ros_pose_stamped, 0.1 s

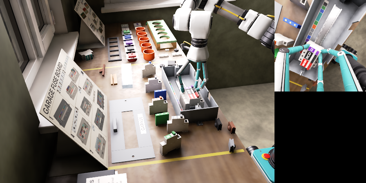R 506 -88 67, 1 0 -100, -100 1 -1, 28, tips 0 -49 199, 5 3 199, -5 3 199. Base. Camera 821 768 666, -7 -83 -56, -99 12 -6
pose: {position: {x: 0.5058, y: -0.0877, z: 0.0672}, orientation: {x: -0.705, y: 0.709, z: -0.004, w: 0.006}}
gripper: {position: 0.0283}
thumb: {thumb_x: 0.0000, thumb_y: -0.0494, thumb_z: 0.1994}
index: {index_x: 0.0051, index_y: 0.0033, index_z: 0.1988}
middle: {middle_x: -0.0051, middle_y: 0.0033, middle_z: 0.1989}
base: {forward: 0.0000, left: 0.0000, turn_left: 0.000}

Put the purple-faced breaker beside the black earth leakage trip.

pose: {position: {x: 0.5060, y: -0.0887, z: 0.0495}, orientation: {x: -0.705, y: 0.709, z: -0.002, w: 0.003}}
gripper: {position: 0.0133}
thumb: {thumb_x: 0.0000, thumb_y: -0.0354, thumb_z: 0.1984}
index: {index_x: 0.0006, index_y: -0.0058, index_z: 0.1961}
middle: {middle_x: -0.0005, middle_y: -0.0062, middle_z: 0.1962}
base: {forward: -0.0001, left: 0.0000, turn_left: 0.000}
